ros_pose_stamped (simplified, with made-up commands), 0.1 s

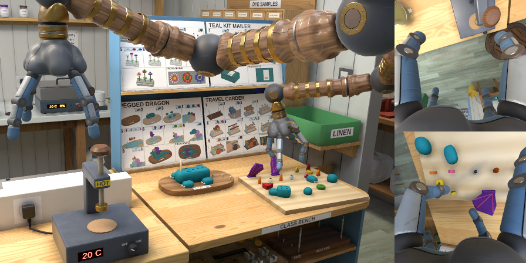R 495 -582 938, -28 -10 -95, 95 9 -29, 76, tips 0 -48 179, 144 0 159, 0 48 179, -145 0 159. L 675 449 1257, 0 0 -100, 0 -100 0, 195, tips 0 110 179, 110 0 179, 0 -110 179, -110 0 179. Base. Camera -66 1056 1490, 51 -82 -26, -84 -54 4
right_pose: {position: {x: 0.4953, y: -0.5816, z: 0.9384}, orientation: {x: -0.661, y: -0.735, z: 0.131, w: 0.073}}
right_gripper: {position: 0.0757}
right_thumb: {thumb_x: 0.0000, thumb_y: -0.0476, thumb_z: 0.1786}
right_index: {index_x: 0.1441, index_y: 0.0000, index_z: 0.1593}
right_middle: {middle_x: 0.0001, middle_y: 0.0477, middle_z: 0.1789}
right_ring: {ring_x: -0.1449, ring_y: 0.0002, ring_z: 0.1586}
left_pose: {position: {x: 0.6754, y: 0.4487, z: 1.2573}, orientation: {x: -1.000, y: 0.000, z: 0.001, w: 0.001}}
left_gripper: {position: 0.1954}
left_thumb: {thumb_x: 0.0000, thumb_y: 0.1098, thumb_z: 0.1788}
left_index: {index_x: 0.1097, index_y: 0.0000, index_z: 0.1788}
left_middle: {middle_x: 0.0000, middle_y: -0.1098, middle_z: 0.1788}
left_ring: {ring_x: -0.1098, ring_y: 0.0000, ring_z: 0.1788}
base: {forward: 0.0000, left: 0.0000, turn_left: 0.000}

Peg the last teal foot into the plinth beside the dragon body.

right_pose: {position: {x: 0.4796, y: -0.5754, z: 0.9488}, orientation: {x: -0.679, y: -0.721, z: 0.121, w: 0.060}}
right_gripper: {position: 0.0669}
right_thumb: {thumb_x: 0.0000, thumb_y: -0.0436, thumb_z: 0.1786}
right_index: {index_x: 0.1464, index_y: 0.0000, index_z: 0.1574}
right_middle: {middle_x: 0.0001, middle_y: 0.0427, middle_z: 0.1789}
right_ring: {ring_x: -0.1459, ring_y: 0.0002, ring_z: 0.1576}
left_pose: {position: {x: 0.6760, y: 0.4486, z: 1.2570}, orientation: {x: -1.000, y: 0.000, z: 0.001, w: 0.001}}
base: {forward: 0.0000, left: 0.0001, turn_left: 0.000}
